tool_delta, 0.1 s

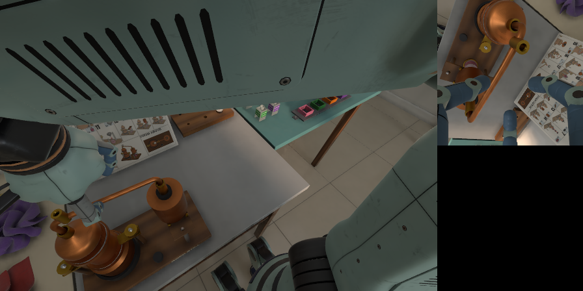R -211 289 147, -23 95 20, -49 -29 82, 51, tips 0 -35 146, 28 17 146, -28 16 147. Base. Camera 627, 0 78 63, 100 0 0

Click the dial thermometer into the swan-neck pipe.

R473521498502500494501t500500500i501501500m498501500 B500500500
